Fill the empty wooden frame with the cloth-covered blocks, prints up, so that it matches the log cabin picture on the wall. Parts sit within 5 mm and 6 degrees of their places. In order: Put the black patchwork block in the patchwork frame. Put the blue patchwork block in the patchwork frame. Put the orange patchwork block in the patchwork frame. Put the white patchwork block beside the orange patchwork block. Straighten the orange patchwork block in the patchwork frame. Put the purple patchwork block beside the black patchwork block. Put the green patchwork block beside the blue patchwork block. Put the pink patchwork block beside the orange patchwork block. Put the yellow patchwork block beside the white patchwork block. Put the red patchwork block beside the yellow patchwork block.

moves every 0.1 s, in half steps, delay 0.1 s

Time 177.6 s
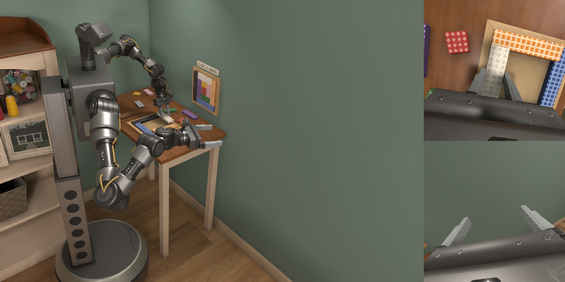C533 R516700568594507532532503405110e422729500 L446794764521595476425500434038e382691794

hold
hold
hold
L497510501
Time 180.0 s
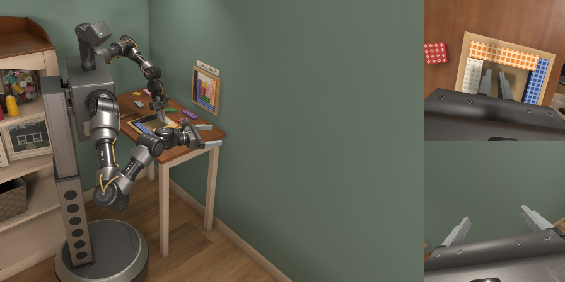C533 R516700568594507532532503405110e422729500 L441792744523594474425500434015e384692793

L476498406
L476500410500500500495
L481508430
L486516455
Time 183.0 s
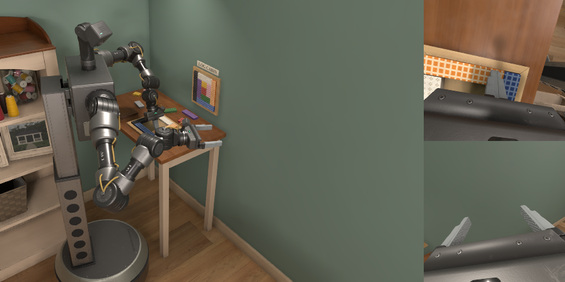C533 R516700568594507532532503405110e422729500 L438795727522594475424500435000e394697789

L557472583502498496528e480464511
L576486606502498496500
L577494613502498496527
L579496614502500494500
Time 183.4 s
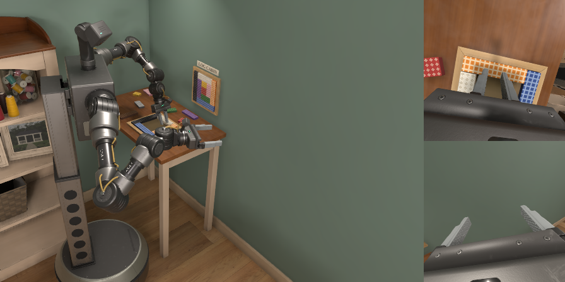C533 R516700568594507532532503405110e422729501 L450791745524594476425502434041e391691791

L579496614502500494514
L580494612502500494500
L580496612502498494513
L578498611504498495500
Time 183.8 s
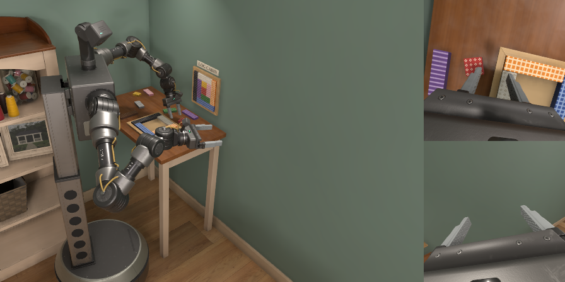C533 R516700568594507532532503405110e422729501 L466790767527593477425506434068e395691789

L576500611504498495510
L570508599504498495500
L559522584
L537540552
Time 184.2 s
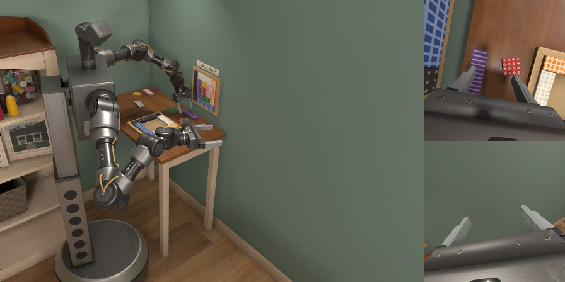C533 R516700568594507532532503405110e422729501 L479792786530593479426508433078e406696782

L518548525501500498500
L504536506
hold
hold
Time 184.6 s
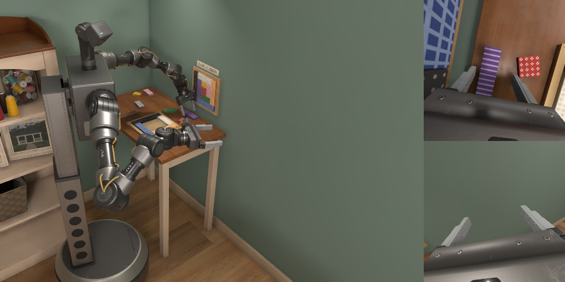C533 R516700568594507532532503405110e422729501 L482798789530593479426509434078e410702778

L498500499
hold
L501506498
L501516498
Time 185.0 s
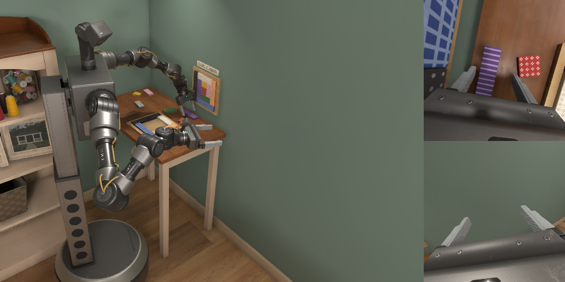C533 R516700568594507532532503405110e422729501 L482799789530593479426509434078e410702778

L501522498502500501500
L500518500
L500512500
hold
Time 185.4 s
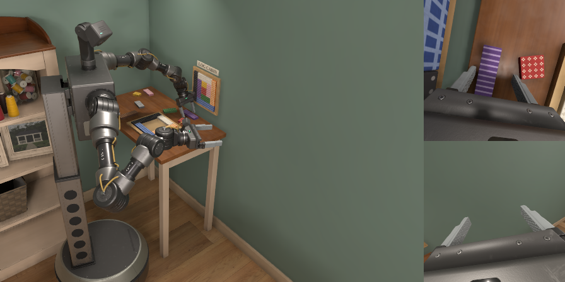C533 R516700568594507532532503405110e422729501 L482802789530593480426509434078e411705777

hold
hold
L500498500500500500460
L500498500500500500460
L500500500500500500460
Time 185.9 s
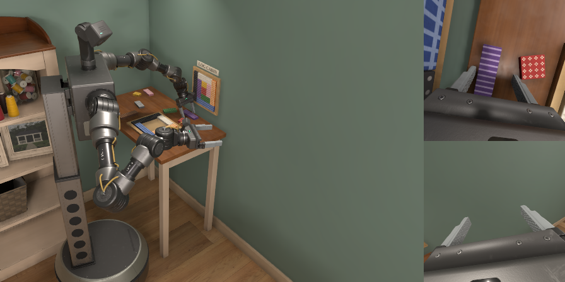C533 R516700568594507532532503405110e422729501 L482802789530593480426509434076e411705777

L500500500500498500460
L500500500500500500464
hold
hold
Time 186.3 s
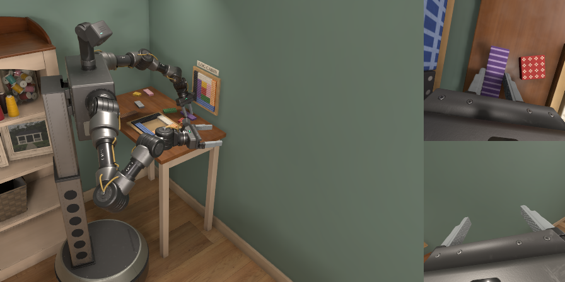C533 R516700568594507532532503405110e422729501 L482802789530593480426509434038e411705777

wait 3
L500474500
L496446498500496500500
L481424492500484500500
L461426480500470500500e428430555
